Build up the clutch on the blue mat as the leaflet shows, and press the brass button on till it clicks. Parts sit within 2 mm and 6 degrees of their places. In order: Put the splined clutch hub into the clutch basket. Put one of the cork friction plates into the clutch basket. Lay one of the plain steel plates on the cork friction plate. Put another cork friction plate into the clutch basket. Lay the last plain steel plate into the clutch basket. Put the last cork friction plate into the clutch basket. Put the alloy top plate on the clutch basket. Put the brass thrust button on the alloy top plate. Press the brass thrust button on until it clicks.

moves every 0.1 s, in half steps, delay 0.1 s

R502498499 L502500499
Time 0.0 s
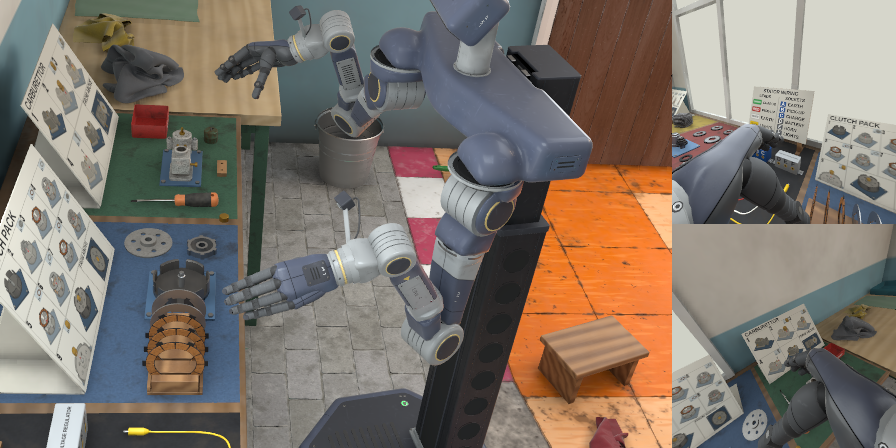C536 R469721679445564446430500571096t515488623i521606624m504606625r487607622l472604602e538756721 L488738531429565526559535572096t515512623i521394624m504394625r487393622l472396602e573782559

R502494499 L502494499
R504482498e500484500 L502482499e500484500
R504468500e503470496 L502468499e504466503
R504456500e500458500 L504456500e500458500
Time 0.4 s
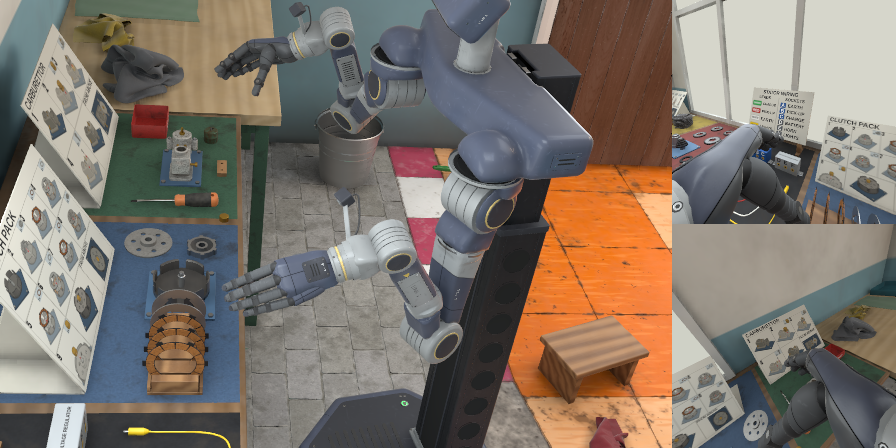C536 R469718679445564446430500571096t515488623i521606624m504606625r487607622l472604602e537754721 L487735531429566526559535572096t515512623i521394624m504394625r487393622l472396602e572781558

R504446500e491446509 L504448500e487456493
R502448499e490448507 L504448498e489458492
R502458499e498458501 L502458499e499460498
R502460499e502462499 L502460499e501460502
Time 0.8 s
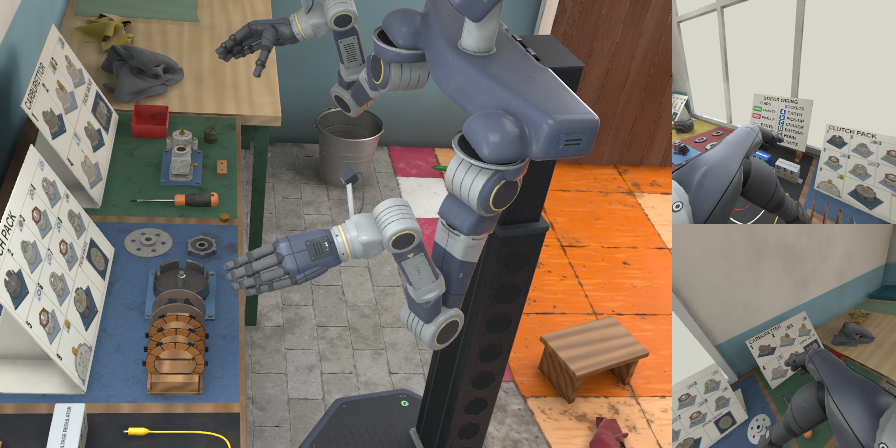C536 R469708679445564446430500571096t515488623i521606624m504606625r487607622l472604602e536743722 L488725531429566526559535572096t515512623i521394624m504394625r487393622l472396602e570771557

R504458498e500460500 L502458499e500460500
R504458498e500460500 L504458498e502460499
R502460499e503464496 L504462498e504460503
R502470499e511474490 L502470499e514462511
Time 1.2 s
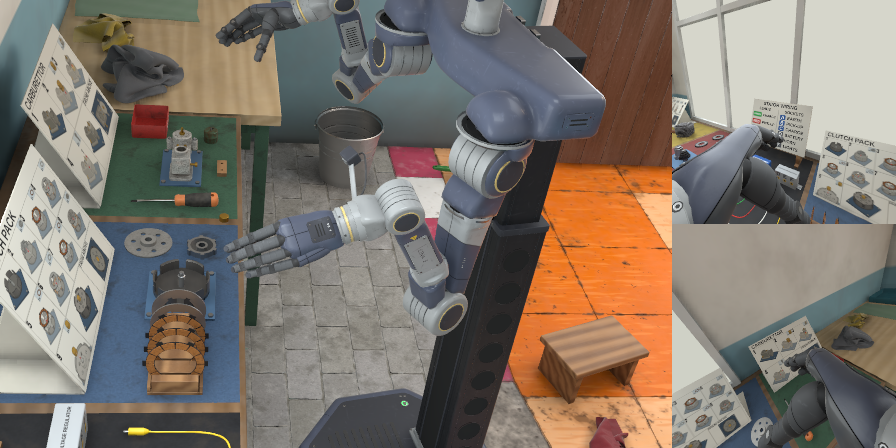C536 R469699679445564446430500571096t515488623i521606624m504606625r487607622l472604602e536734722 L488716531429566526559535572096t515512623i521394624m504394625r487393622l472396602e570762557

R503484501e511488490 L502486499e514476511
hold
R504498498
hold
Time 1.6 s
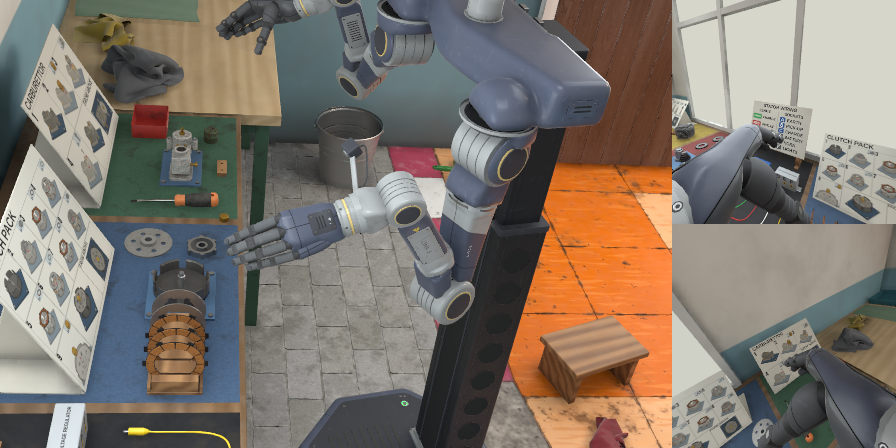C536 R469696679445564446430500571096t515488623i521606624m504606625r487607622l472604602e538731721 L488713531429566526559535572096t515512623i521394624m504394625r487393622l472396602e573756559

R502498499
hold
B494497501
B483490503
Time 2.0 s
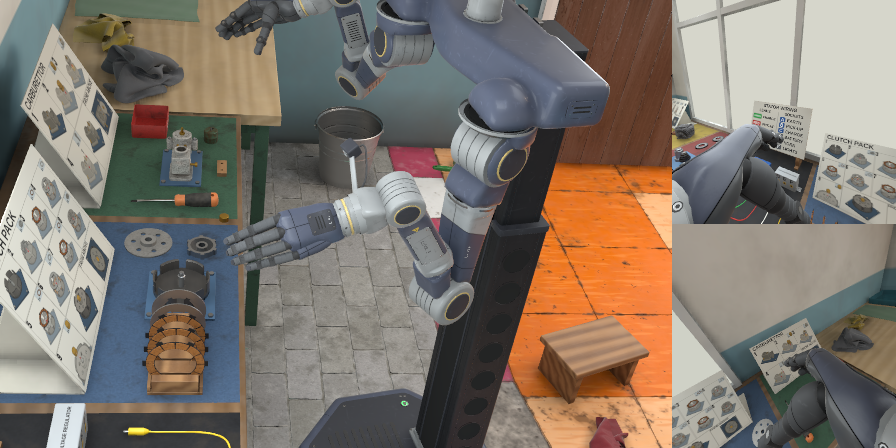C536 R469696679445564446430500571096t515488623i521606624m504606625r487607622l472604602e538731721 L488713531429566526559535572096t515512623i521394624m504394625r487393622l472396602e573757559

B470482505
B464478506
B465479505
L503496505 B475485503
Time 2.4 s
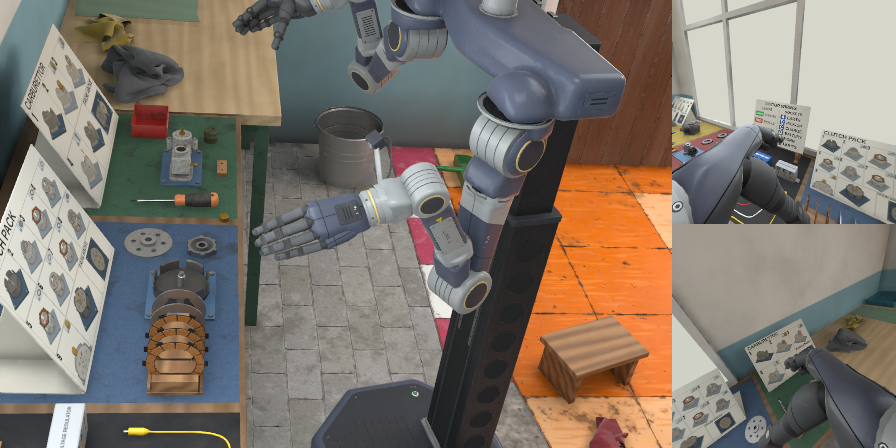C536 R480696688446564445429500570096t515488623i521606624m504606625r487607622l472604602e546731730 L500713541429565525558535573096t515512623i521394624m504394625r487393622l472396602e583757568

B489494502
hold
hold
hold
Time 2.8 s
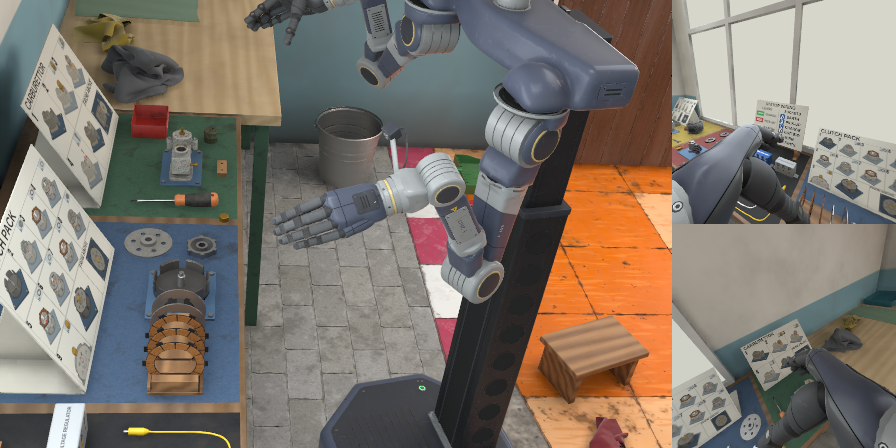C536 R482696691446564445428500570096t515488623i521606624m504606625r487607622l472604602e549731735 L504713544429566525558535574096t515512623i521394624m504394625r487393622l472396602e588757574

hold
hold
hold
hold
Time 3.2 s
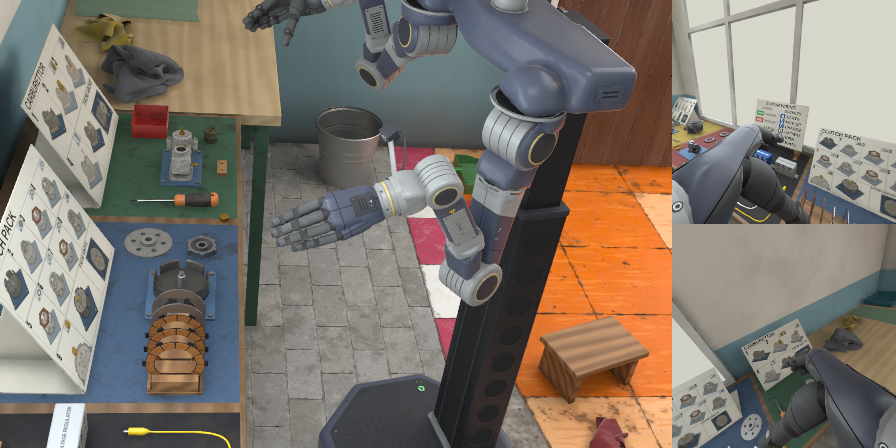C536 R483696692446564445429500570096t515488623i521606624m504606625r487607622l472604602e550731735 L504712545429565525558536573096t515512623i521394624m504394625r487393622l472396602e588757574

hold
hold
hold
Lr500502500
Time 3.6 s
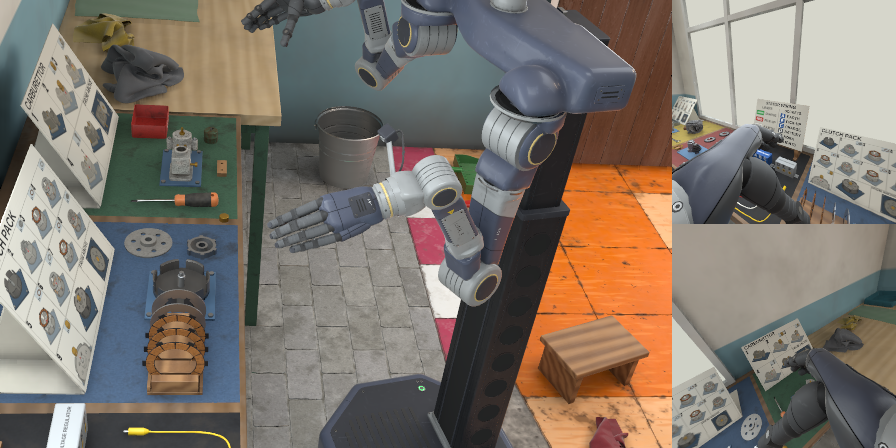C536 R482696691446564445428500570096t515488623i521606624m504606625r487607622l472604602e550731735 L503713544429566525558535574096t515512623i521394624m504394625r487393622l472396602e588757574

Li501500500m501500500r500520501l501508504
Li502500500r501552487l503537506
Lm502500500r502563458l507561486
Li502500500r502544447l507555457
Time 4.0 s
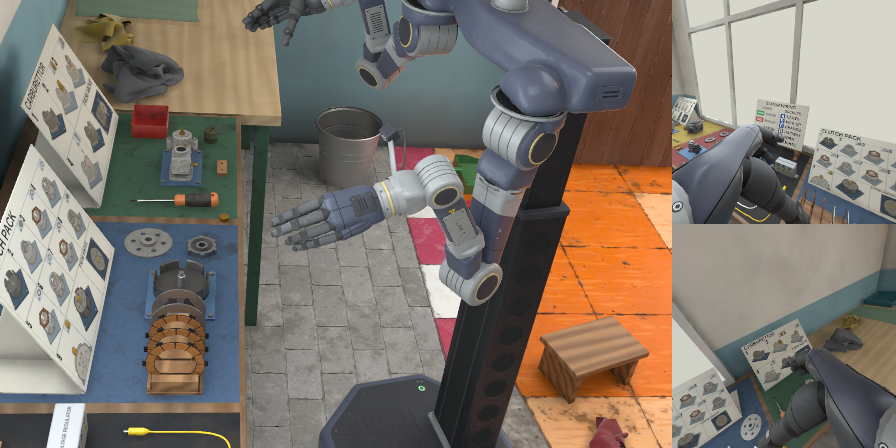C536 R482696692446564445429500570096t515488623i521606624m504606625r487607622l472604602e550731735 L504713544429566525558535574096t515512623i522395624m505394625r488431617l473419609e588757574

Lr502516459l505528452
Lr501502485l501504471
Ll500499493
Lr500500498l500500498
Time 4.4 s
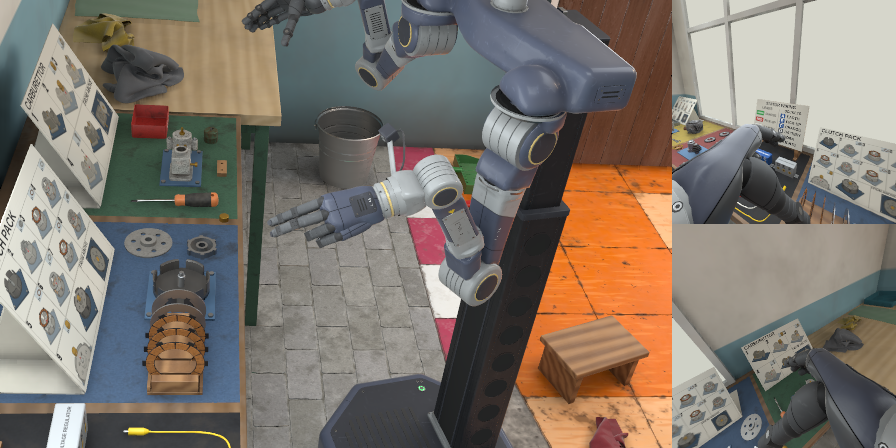C536 R482696691446564445428500570096t515488623i521606624m504606625r487607622l472604602e550731735 L504713544429566525558535574096t515512623i524395624m506394625r490461569l479461562e588757574

Rr500499500 Lr500499497l500500498
Ri501500500m501500500r500480501l501492504 Lr500499497l500500498
Ri502500500m502500500r501448487l503463506
Rr502437457l507439486
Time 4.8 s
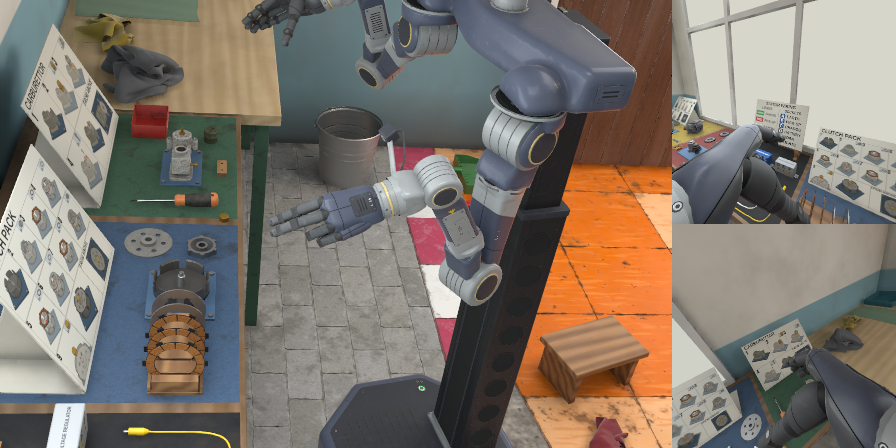C536 R482696691446564445429500570096t515488623i522605624m504606625r487595623l472600605e550731735 L504713544429566525558535574096t515512623i524395624m506394625r490460567l479461560e588757574

Ri502500500r502456447l507445457
Rr502484459l505472452
Rr501498486l501496471
Rr500500498l500501493
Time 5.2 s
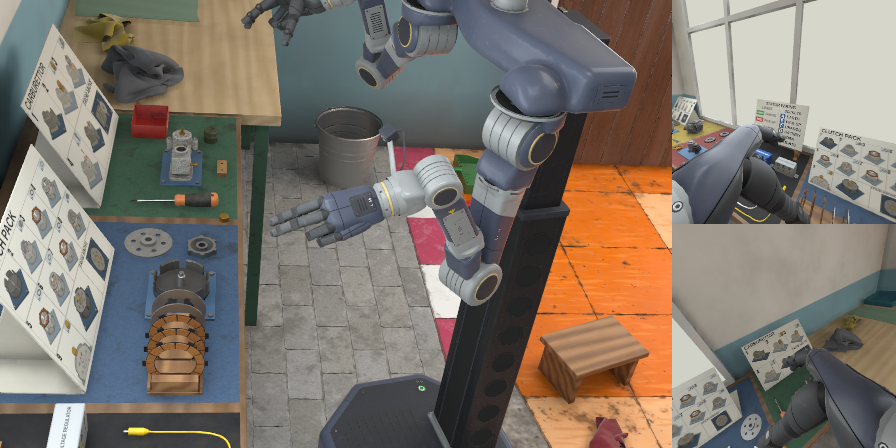C536 R482696691446564445429500570096t515488623i524605624m506606625r490540570l479538565e550731735 L504713544429566525558535574096t515512623i524395624m506394625r490460567l479461560e588757574

R501502497t500502501i500498501m500497500r500501497l500500497 L500502500t500497501i500502501m500503500
R495522485503498501500t500505501i500496501r500501496 L487520500501494497500t500495501i500504501r500500499l500500499
R487544469506494499500t500503501i500495501l500500498 L473540500504488496500t500497501i500505501m500503500l500499500
R478562455512488496500t500506502i500498501r500500499 L463552503507482492500t500493502i500505501m500504500l500500499
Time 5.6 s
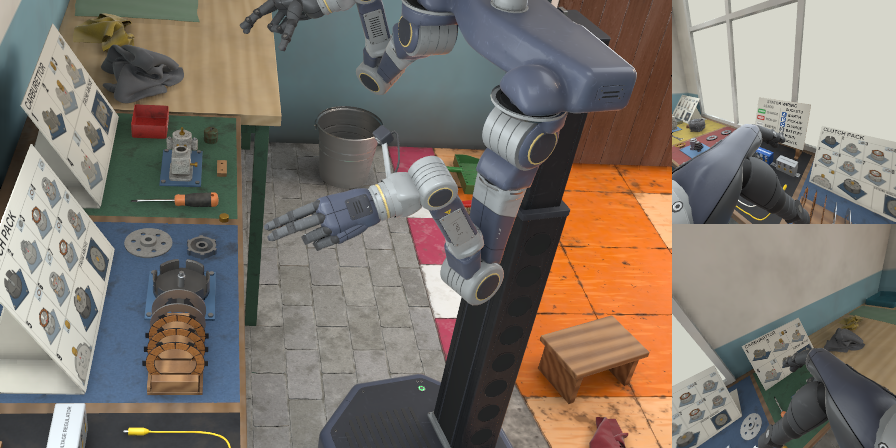C536 R481699689447565445428499569096t515491624i524602625m506604625r490540566l479539560e550733733 L501716544429566523556534576096t515509624i524398625m506396625r490460566l479461559e589757574

R471576447518482496500t500513502i500495501m500494500r500500498l500501498e521546452 L459556503509474487500t500484503i499509501m500509500r500500498l500500498
R469582446522478496500t500504500i500497500m500495500r500500501l500501500e522540455 L459556503511470486500t500497500i500501500m500501500r500500501l500501500
R470582445524476495500t500502499i500496500m500495500r500500501l500500501e518530464 L461552502509470487500t500492501i500504500m500504500r500500499l500500499
R470582445524476495500t500498499i500498499m501496500r500500501e511522472 L462552504509470487500t500506498i500499499m500502500r500500501l500500501
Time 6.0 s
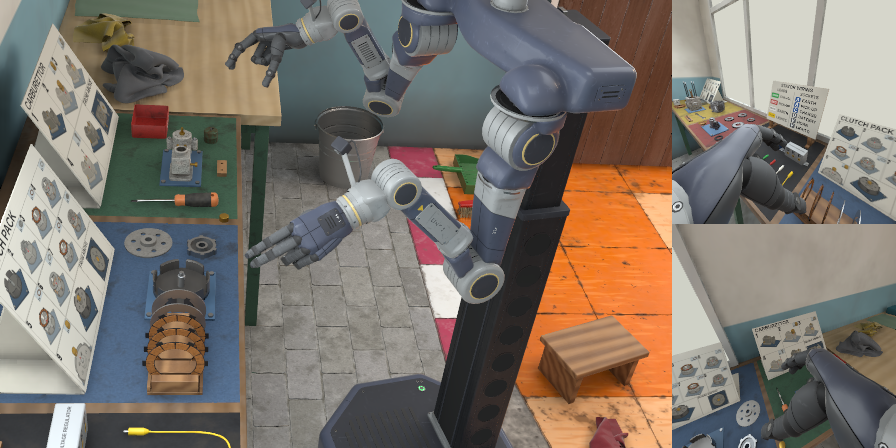C536 R474717678457574448418493557084t515500625i524597626m506599625r490540566l479540559e554742723 L492729545432572515543523587082t515499626i523404626m506401625r490460565l479461559e590757576

R470582445524478495500t500503500i500499500l501500500e503516479 L462550504509470487500t500501500m500503500
R471584447523478493500t500518501i499492501m500490500r500500497l500500498e495510485 L463550503511468486500t500488501i500506501m500508500r500499499l501500499
R470586448523476493500t500504500i500496500m500495500r500500499l501500500e488504490 L462550501511468486500t500499499i500504500m500505500r500500501l501500501
R470586448523476493500t500501499m500495500e482498496 L462548501509470487500i500504500m500505500
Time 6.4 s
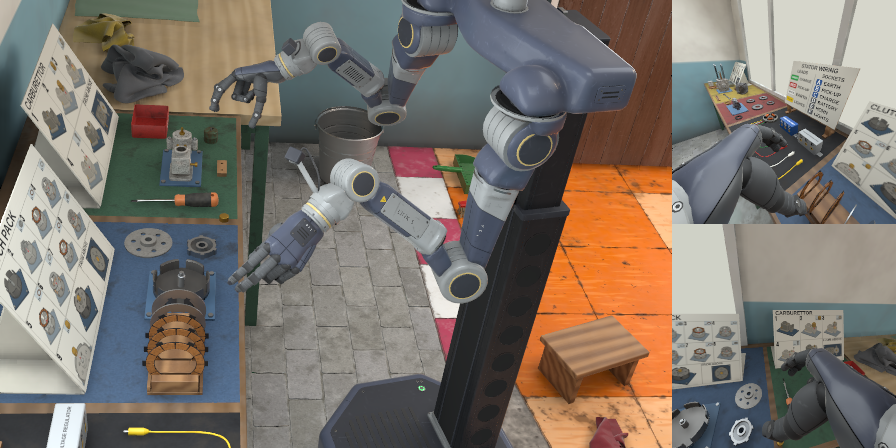C536 R468736666470585456409488539070t515507625i523592626m506592625r490540565l479539559e555746718 L483741545438578505523512597073t515495626i523407626m506407625r490460565l479461558e582756574

R472586449523478493500t500496499i501500499r500500501l500500501e472494498 L463546503509472487500t500503498m500504500l500500501
R473588451526478494500t500501500m500498500e463492498 L466544504512470487500i500503499
R474588453525476492500t500510500i500496500m500494499r500500498l500500498e456492497 L468542503512472487500t500496500i500503500m500505500
R475586454523476493500t499500500i500498500m500499500r500500501l501500500e453488495 L471540501508478489500t500495500i500504500m500504500
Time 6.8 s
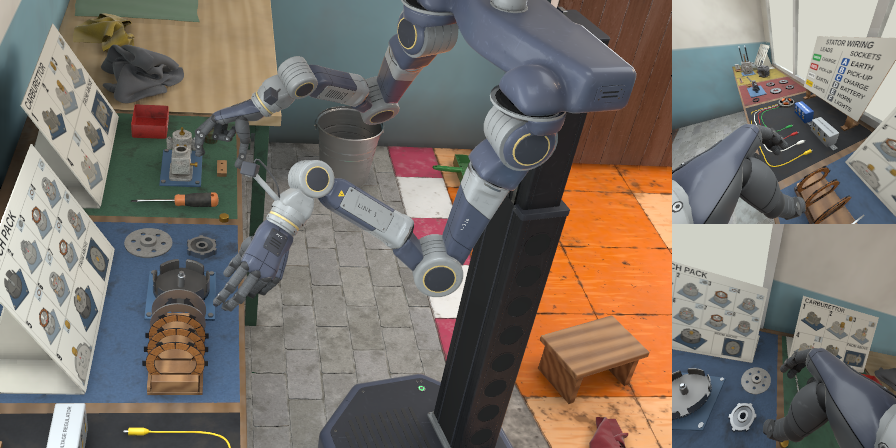C536 R461757655482593469403488520069t515506625i524591625m506589625r490540566l479539559e549745717 L475751545446584498501503600070t515497624i523411625m506412625r490460566l479461559e571753574

R477586458523476493500t500498500m500501500r500500501l500500501e449486492 L476534501505486493500t500495500i500505500
R478584462525476492500l500500501e445484489 L487518500503492496500t500496500
R483582466525478492500e445484483 Lt500492500i500503500m500505499r500499499l500500499
R485584470523478493500e449484479 Lt500485499i500506500m500508499r500500497l500500497
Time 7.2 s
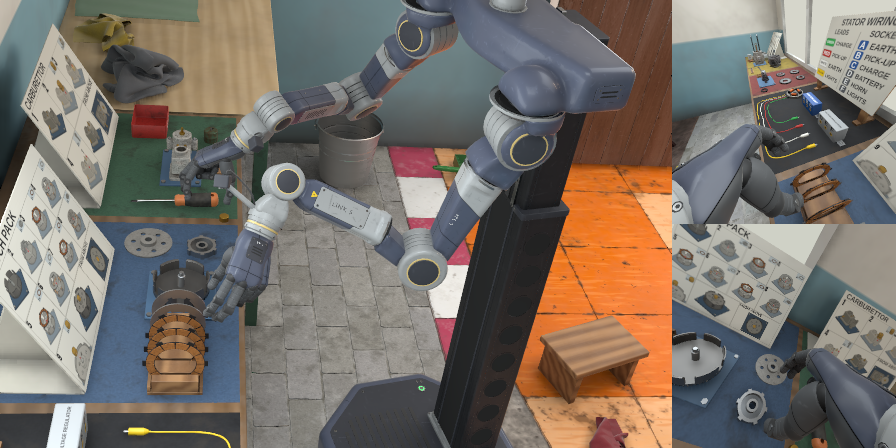C536 R457776646493599485400493499068t515506625i524589625m507588625r490540566l479539560e538742715 L470758545450587495491500600061t515492624i523416625m506416625r490460566l479461559e564750574

R487586473521478492500e454486476 Lt500499500i501500500m500499500r499500500l500500501
R492572484515484495500 Lt500504500i500499500r500500501l500500501
R496554493510492497500 L502500499i500497500
R499530498
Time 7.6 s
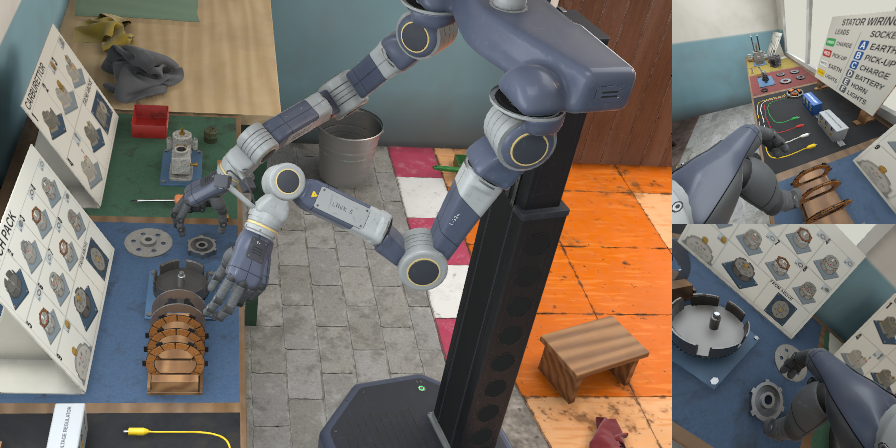C536 R454794642500600499401500484068t515506625i524589625m506589625r490540566l479539560e529740711 L470757545450587496491500600056t515488624i524417625m506417625r490460566l479461559e564750574

hold
hold
hold
hold
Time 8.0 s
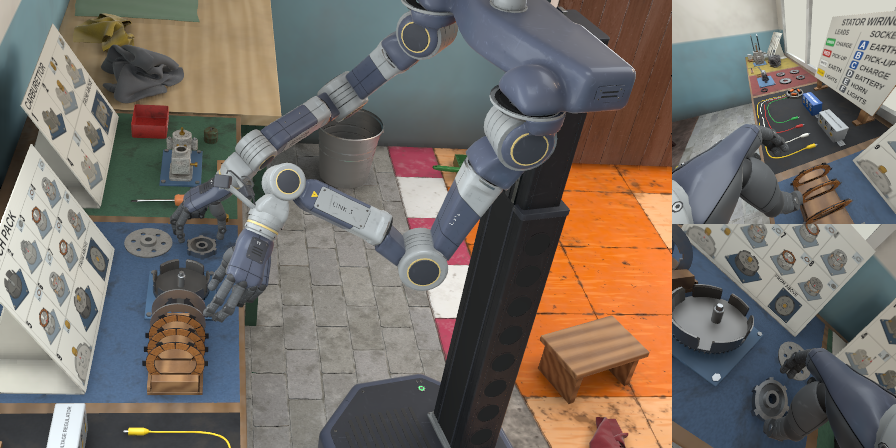C536 R454797642500600500401500484068t515506625i524589625m507589625r490540566l479539560e528740709 L470757545450587496491500600059t515490624i524417625m506416625r490460566l478461559e564750574

hold
hold
R504496500 L504498500
hold
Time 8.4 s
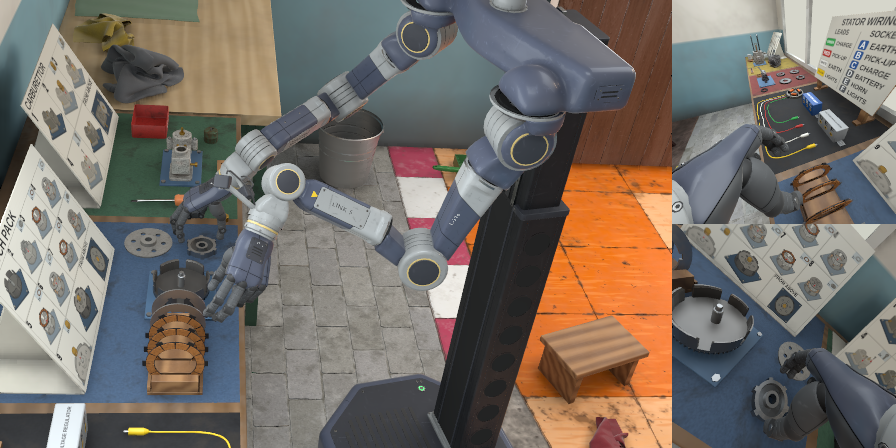C536 R454796642500600500401500484068t515506625i524589625m506589625r490540566l479539560e528740709 L470758545450587496491500600059t515490624i524417625m506416625r490460566l478461559e564750574

hold
hold
R503514501
R504528503
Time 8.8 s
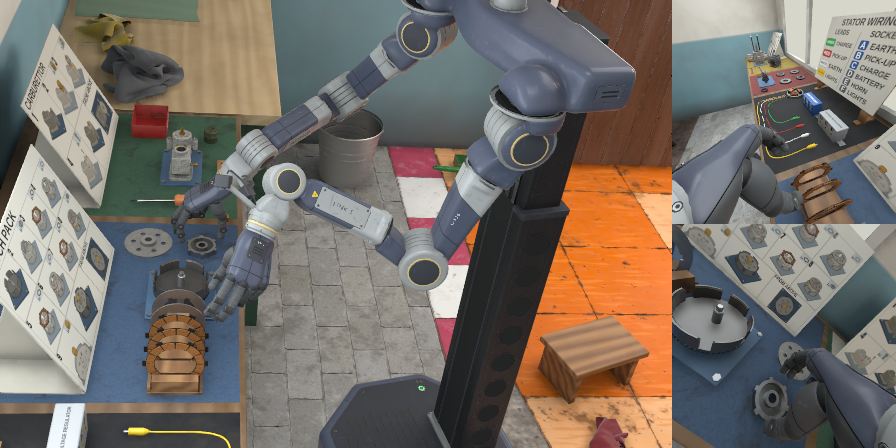C536 R454797642500600500401500484068t515506625i524589625m507589625r490540566l479539560e529740709 L471757545450587496491500600059t515490624i524417625m506416625r490460566l478461559e564750574

R503530501
R503526501
R504516498
hold
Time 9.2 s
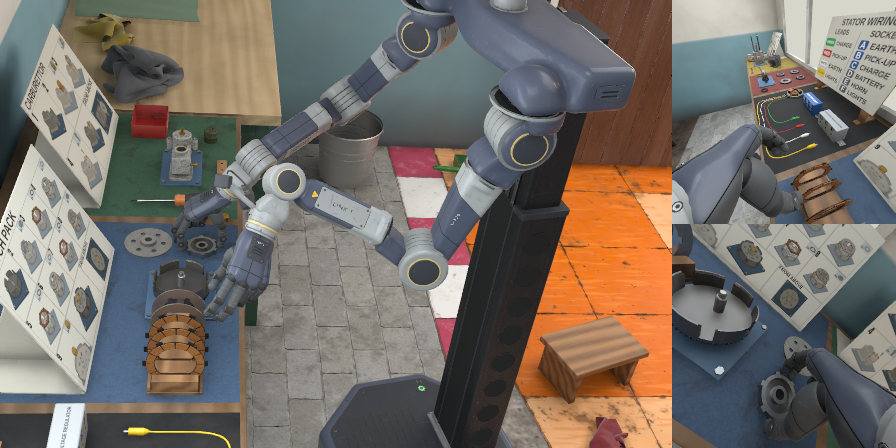C536 R454803642500600500401500484068t515506625i524589625m506589625r490540566l479539560e530742708 L470757545450587496491500600059t515490624i524417625m506416625r490460566l478461559e564750574

hold
Rt500503500i500496500m500496500
Ri500495500m500495500
Rt500503500m500495500
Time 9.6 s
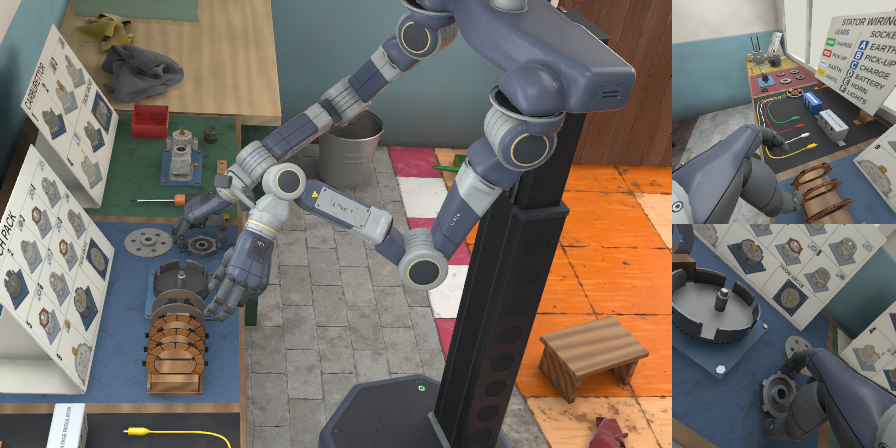C536 R454803642500600500401500484065t515507625i524587625m506587625r490540566l479539560e530742708 L470757545450587496491500600059t515490624i524417625m506416625r490460566l478461559e564750574

Rt500503500i500495500m500495500
Rt500503500i500495500m500495500
Ri500495500m500495500
Ri500499500m500499500
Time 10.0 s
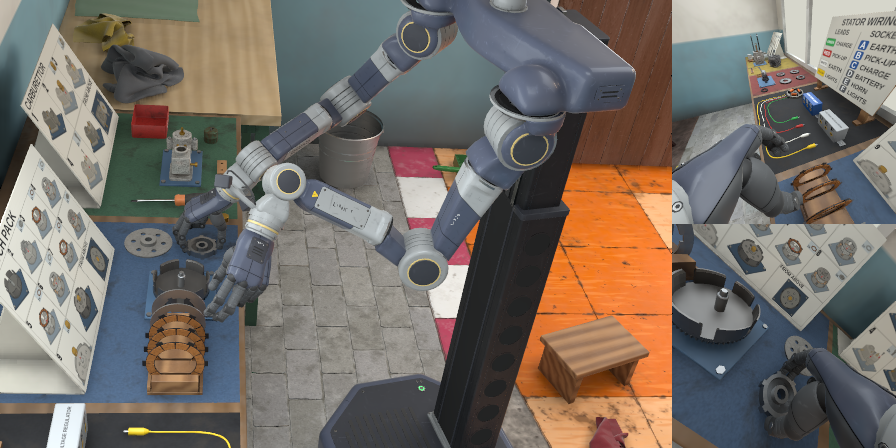C536 R454803642500600500401500484058t515509625i524582626m507582625r490540566l479539560e530742708 L470757545450587496491500600059t515490624i524417625m506416625r490460566l478461559e564750574

Rt500512499i499496500m500496499r500500498l500500498
Rt501521498i499492499m499492498r500500497l501500497
Rt501522497i499491499m499491498
Rt501523497i500488499m499488498r500500497l501501497
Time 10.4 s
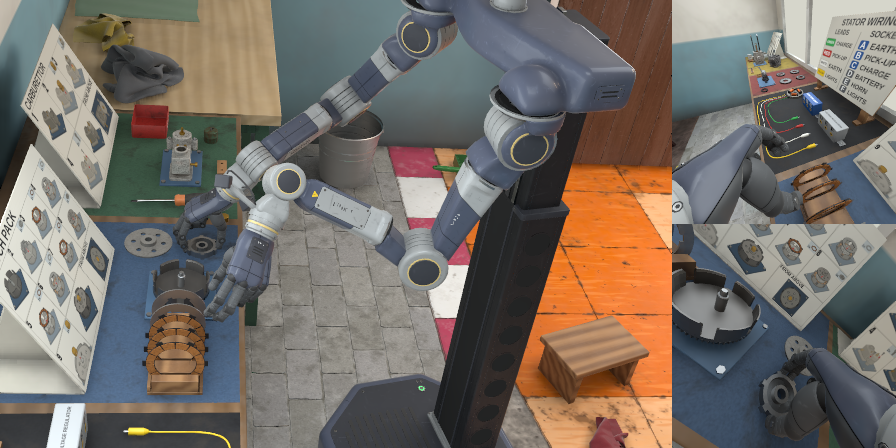C536 R454803642500600500401500484055t515511625i523581625m506581625r490540564l479539557e530742708 L471757545450587496491500600059t515490624i524417625m506416625r490460566l478461559e564750574

Rr500500497
Ri500487499l500500498
Rr500500497l500500498
hold
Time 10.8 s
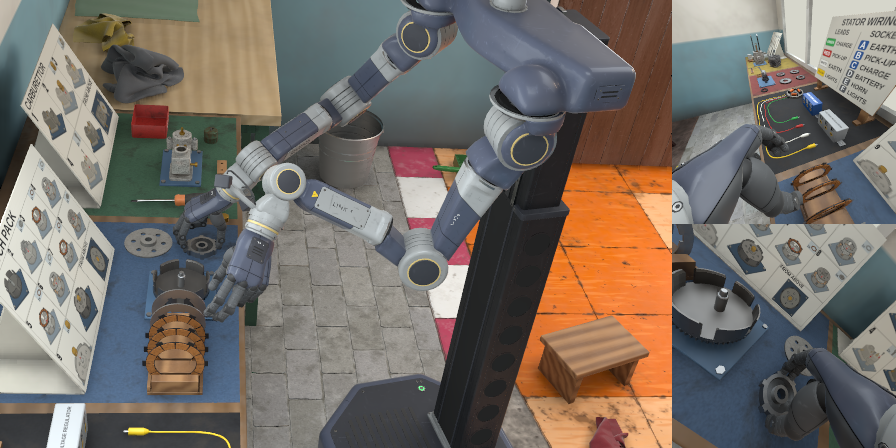C536 R454803642500600500401500484055t515511625i524581626m506580625r490540561l479540555e530742708 L470757545450587496491500600059t515490624i524417625m506416625r490460566l478461559e564750574

R503496501i499488498r500501497l500501498
R502482499e489492505
R500464496e483488506
R498444483500502500500r499501498l500501498e474484497
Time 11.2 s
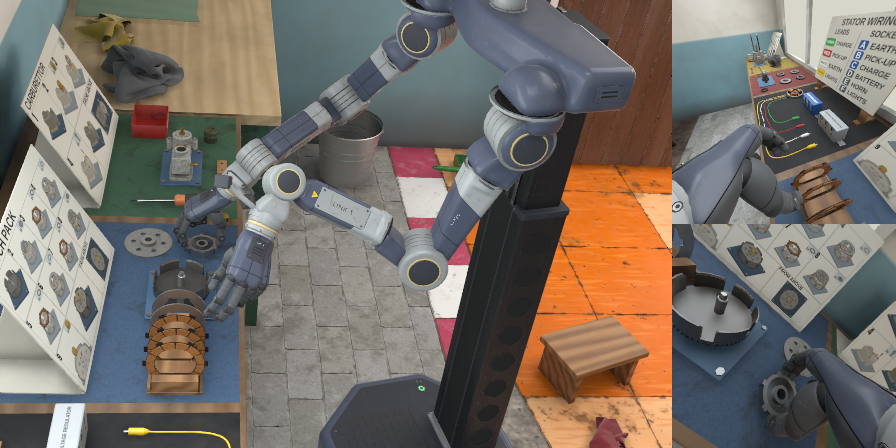C536 R454801642500600500401500484055t515511625i523580625m506580625r490541558l479541553e530742708 L470758545450587496491500600059t515490624i524417625m506416625r490460566l478461559e564750574

R496430462500504500500e461480484
R493428437e445476465
R490436418500504500500r500502499e435472446
R487446408e434470430
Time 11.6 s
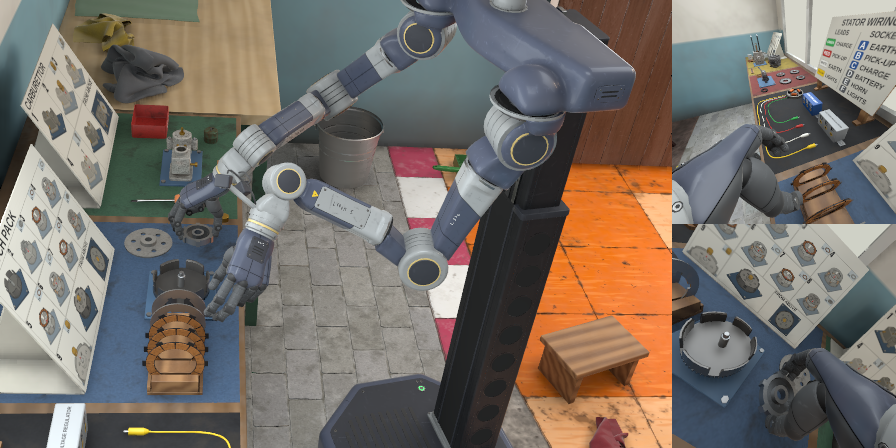C536 R453787632500600500401500486055t515511625i523580625m506580625r490541556l478541551e522738705 L471757545450587496491500600059t515490624i524417625m506416625r490460566l478461559e564750574

R486458404500504500500e440468420
R487478399500504500500e448468410
R487496403500504500500e462470407
R492518430e482484428
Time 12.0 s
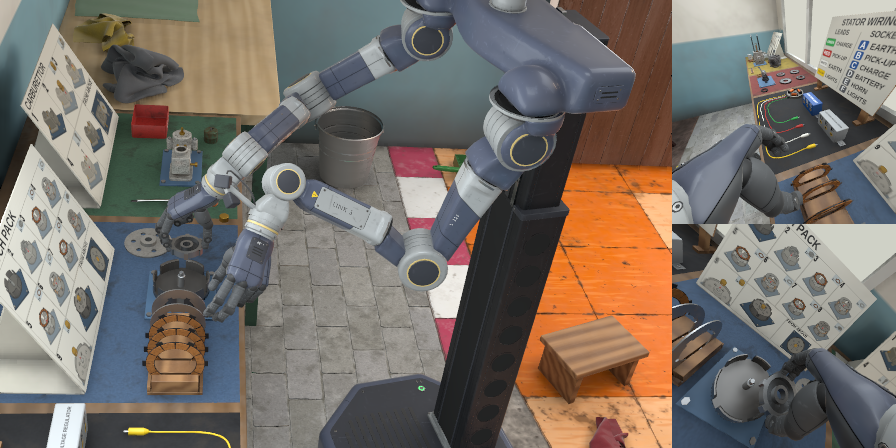C536 R449781610501600500401501489055t515511625i523580625m506580625r490543556l478541551e509731688 L470758545450587496491500600059t515490624i524417625m506416625r490460566l478461559e564750574

R496532462499502503500e496496457
R500524487
hold
hold
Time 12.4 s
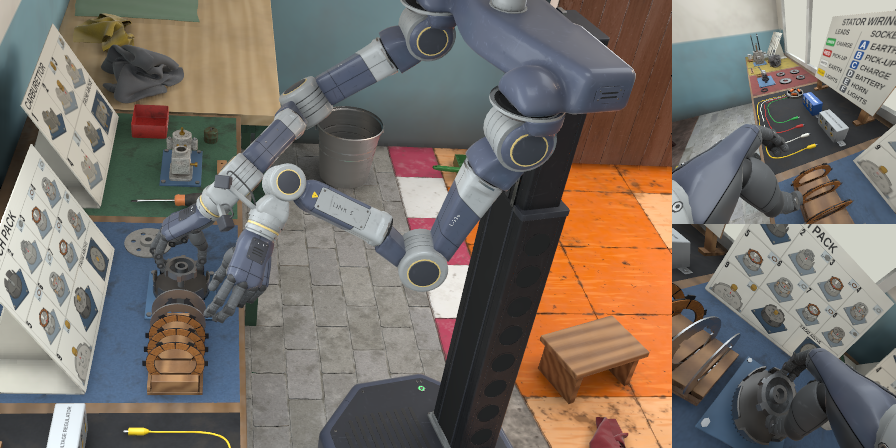C536 R448786602500600500400500491054t515511625i523580625m506579625r490543556l478541551e507729677 L470758545450587496491500600059t515490624i524417625m506416625r490460566l478461559e564750574

R502498504
hold
hold
R503498501500496500500
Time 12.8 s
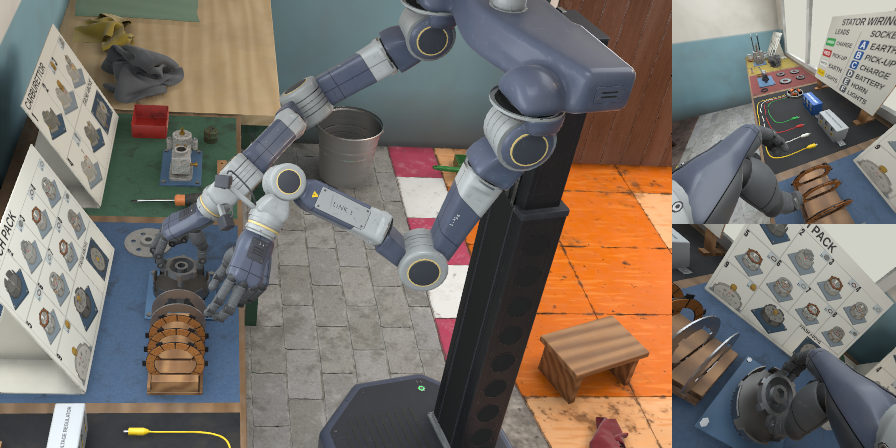C536 R448786602500600500400500491054t515511625i523580625m506579625r490543556l478541551e507729677 L471758545450587496491500600059t515490624i524417625m506416625r490460566l478461559e564750574

R502498504500490500500
R502500504500488500500
R502502504
R503506501500498500500
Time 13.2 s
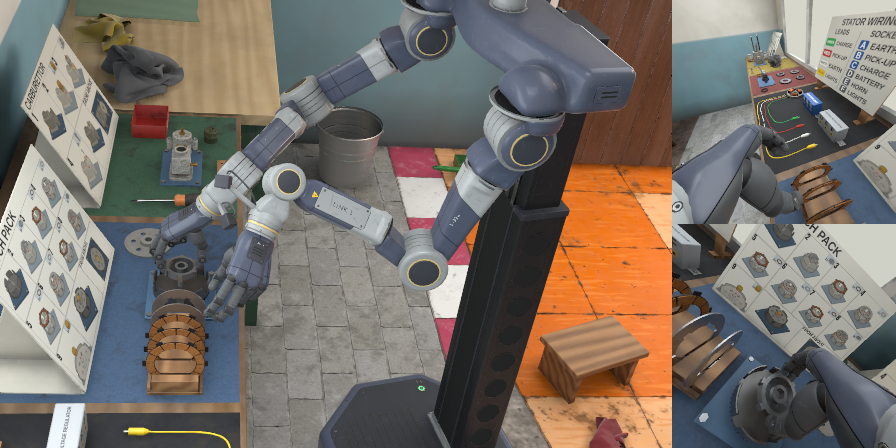C536 R448786602500600500401500484054t515511625i523580625m506579625r490543556l478541551e507729679 L470757545450587496491500600059t515490624i524417625m506416625r490460566l478461559e564750574

R503508501
R503508501
R503506501
R502506499
